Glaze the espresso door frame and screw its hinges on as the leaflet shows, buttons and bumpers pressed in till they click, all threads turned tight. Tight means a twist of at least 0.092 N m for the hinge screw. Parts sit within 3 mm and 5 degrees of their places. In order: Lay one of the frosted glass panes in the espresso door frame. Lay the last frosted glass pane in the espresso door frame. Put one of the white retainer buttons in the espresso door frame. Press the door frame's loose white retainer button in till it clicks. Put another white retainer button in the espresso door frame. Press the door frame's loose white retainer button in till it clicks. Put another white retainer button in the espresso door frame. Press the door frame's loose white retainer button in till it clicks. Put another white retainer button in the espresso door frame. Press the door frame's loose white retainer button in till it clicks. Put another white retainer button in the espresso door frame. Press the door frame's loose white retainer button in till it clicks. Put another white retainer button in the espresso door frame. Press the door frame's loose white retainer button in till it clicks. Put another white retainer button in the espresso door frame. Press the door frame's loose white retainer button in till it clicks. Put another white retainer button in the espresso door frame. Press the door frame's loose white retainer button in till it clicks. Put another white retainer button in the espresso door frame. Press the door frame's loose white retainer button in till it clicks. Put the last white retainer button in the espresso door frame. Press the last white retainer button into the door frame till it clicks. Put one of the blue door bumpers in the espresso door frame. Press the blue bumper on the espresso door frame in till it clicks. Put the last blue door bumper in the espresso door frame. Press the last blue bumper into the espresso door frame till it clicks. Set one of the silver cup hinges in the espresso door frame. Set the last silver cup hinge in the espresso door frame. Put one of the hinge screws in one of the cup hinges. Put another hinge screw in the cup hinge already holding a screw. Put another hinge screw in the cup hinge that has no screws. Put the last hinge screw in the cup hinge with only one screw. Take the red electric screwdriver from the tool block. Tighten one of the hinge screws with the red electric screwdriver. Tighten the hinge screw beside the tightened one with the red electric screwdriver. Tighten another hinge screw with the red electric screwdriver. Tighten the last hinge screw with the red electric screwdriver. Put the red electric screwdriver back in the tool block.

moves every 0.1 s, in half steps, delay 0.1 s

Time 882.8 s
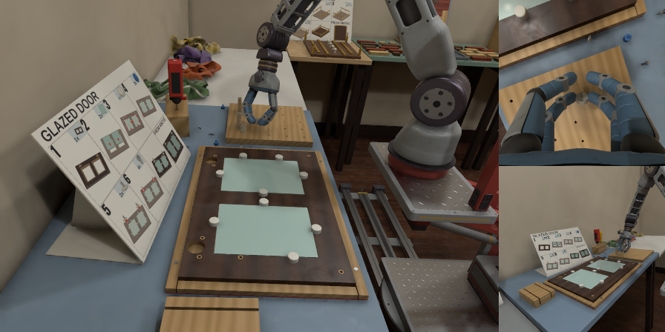C531 R511615514488593466405499531013t519486647i518514647m482516647r482484647e572487504

R501504478537488490500r500516494
R501504478537488490500
R501504478537488490500m500484494
R501504478537488492500r500516494
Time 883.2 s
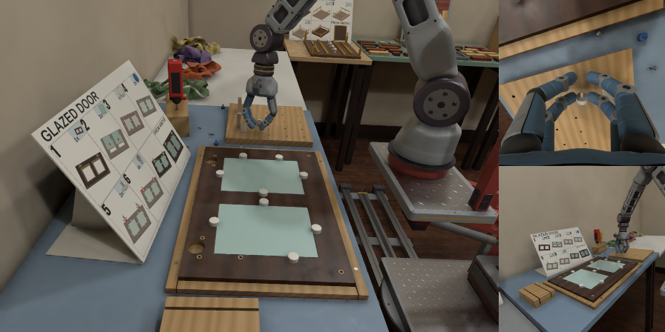C531 R511616510497599490403499523013t519486647i518514647m482516647r482484647e572484494

R501506478537488492500r500517494
R502506477539488493500m500483494
R501508478538488495500
R501506478537490497500r500517493
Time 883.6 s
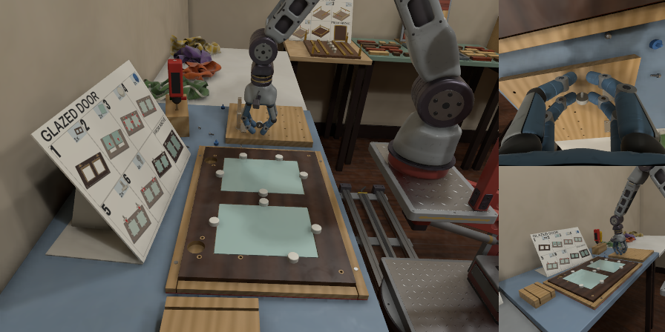C531 R511617506501599517401499514013t519486647i518514647m482516647r482484647e570483484

R501508478538490495500m500483493
R501508478540488496500m500482493r500518493
R501510481538488498500
R501510481537490500500
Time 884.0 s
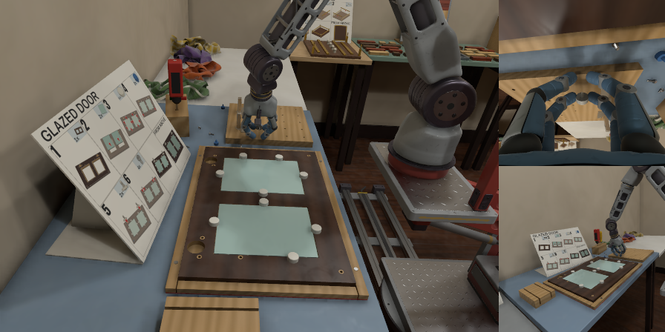C531 R511619502502591542400499506013t519486647i518514647m482516647r482484647e566485475

R500514486529492501500m500482492r500518492
R499514492519494501500m500481492
R500512497r500519492
R501506498503498500500
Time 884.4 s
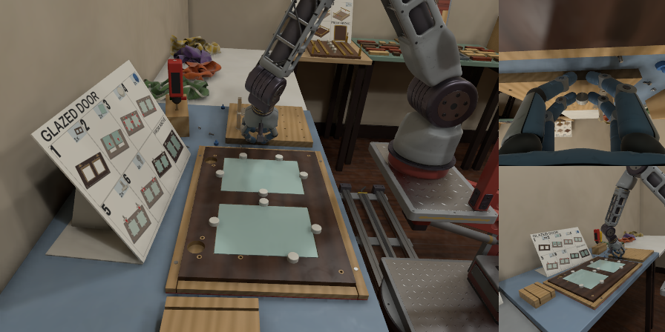C531 R511621500499582558400499501013t519486647i518514647m482516647r482484647e561489468

R502502501m500481492
hold
Rm500480492
Rr500520492
Rm500480491
R500506500503500500500r500520491
R501514498
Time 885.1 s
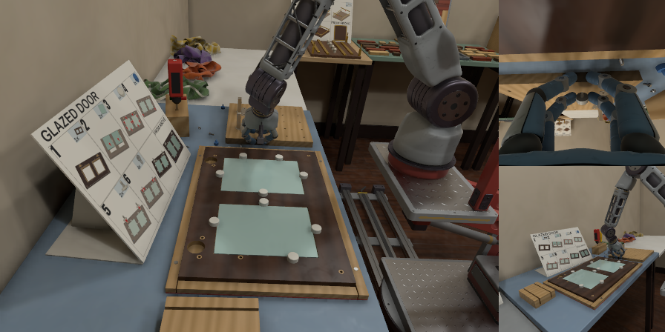C531 R511622500499581558400499500013t519486647i518514647m482516647r482484647e560489467

R501516498
R500510500m500479491r500521491
hold
R500504500t500498500i500502500m500481491r500520491
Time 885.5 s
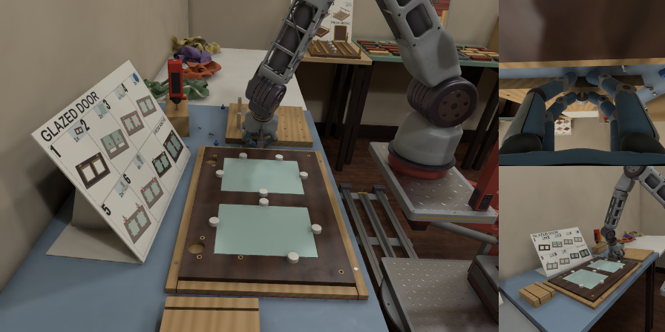C531 R512624500499581559400499500013t518486647i518514647m482516647r482484647e558491466

Rt500494500i500506500m500484492r500516492
Rt500489500i500511500m500489492r500511492
Rt500488501i500513501m500490493r500510493
Rt500490501i500512501m500491494r500509494
Rm500492496r500508496
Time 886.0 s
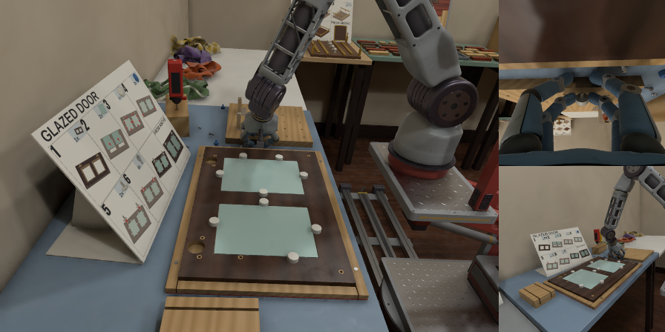C531 R511624500499581559400499500027t518478646i518521646m482516644r482484644e558491466

Rt501496500m500493497r500506497
Ri500503500m500497499r500503499
Rt500504499i500494499m500497500r500503500
Rt500506499i500492498
